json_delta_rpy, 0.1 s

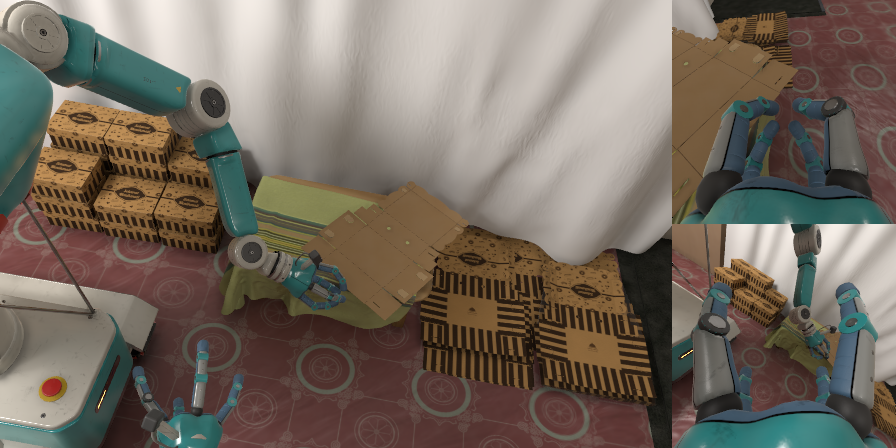R 457 -71 446, -31 94 -15, 90 25 -35, 126, tips 0 -73 123, 72 0 123, 0 72 123, -72 0 123. L 645 252 224, 88 1 -47, 32 -74 59, 25, tips 0 22 122, 17 0 122, 0 -17 122, -17 0 121. Camera 661 -401 1263, -4 63 -78, 99 15 7

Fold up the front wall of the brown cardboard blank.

{"left": {"position": {"x": 4.0, "y": -1.8, "z": -5.5}, "rotation": {"roll": -0.3, "pitch": -1.4, "yaw": 4.0}, "thumb": {"thumb_x": 0.0, "thumb_y": 5.8, "thumb_z": 2.9}, "index": {"index_x": 9.9, "index_y": 0.0, "index_z": 4.7}, "middle": {"middle_x": 0.0, "middle_y": -9.9, "middle_z": 4.8}, "ring": {"ring_x": -9.5, "ring_y": 0.0, "ring_z": 4.7}}}
